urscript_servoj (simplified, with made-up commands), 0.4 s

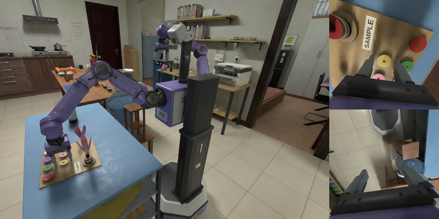R joints 154 20 66 73 21 -141 105, 414 -92 457, 0 0 -100, 0 100 0, 94. L joints 151 42 -78 91 43 -54 -86, 133 719 28, 0 0 -100, -2 100 0, 54. Torso joints 603. Base. Camera -617 675 604, 71 -56 -42, -61 -79 4
right: servoj([2.6871, 0.3431, 1.1453, 1.2793, 0.3658, -2.4616, 1.8326])
right: rq_move(0)
left: servoj([2.6365, 0.7384, -1.3560, 1.5954, 0.7510, -0.9361, -1.4985])
left: rq_move(109)
set_torso([0.603])
set_base([0.000, 0.000, 0.0000])

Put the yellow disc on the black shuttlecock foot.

left: servoj([2.6365, 0.7381, -1.3565, 1.5937, 0.7510, -0.9388, -1.4966])
left: rq_move(179)
set_base([0.000, 0.000, -0.0004])
